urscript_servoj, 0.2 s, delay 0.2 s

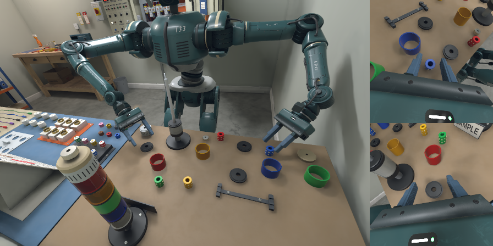R joints 96 35 -126 108 -132 11 42, 467 -15 62, 31 68 -66, 90 -43 -1, 74. L joints 83 100 -114 94 -32 45 -95, 369 467 52, 48 -56 -67, -76 -65 0, 46. Torso joints 374. Base. Camera 857 391 500, -71 -37 -60, -37 92 -13
servoj([1.6735, 0.6061, -2.2053, 1.8933, -2.2956, 0.1956, 0.7266]) # right
rq_move(83) # right
servoj([1.4430, 1.7414, -1.9810, 1.6356, -0.5498, 0.7936, -1.6503]) # left
rq_move(149) # left
set_torso([0.374])
set_base([0.000, 0.000, 0.0000])

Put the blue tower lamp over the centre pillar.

servoj([1.4247, 1.6836, -2.0701, 1.5850, -0.4274, 0.7422, -1.7875]) # left
rq_move(172) # left
